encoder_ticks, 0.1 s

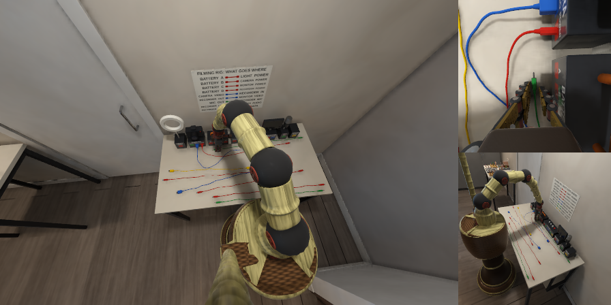R joints -17 49 35 66 9 29 -82, 650 208 22, 0 8 -100, 100 1 0, 19. Torso joints 378. Base. Head -6 61. Camera 45 188 1051, 48 -5 -88, -11 -99 0
1859,2607,2441,2801,2154,2373,1114,19,378,0,0,2048,1977,2742

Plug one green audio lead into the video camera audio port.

1859,2607,2442,2802,2156,2370,1112,0,378,0,0,2048,1977,2742
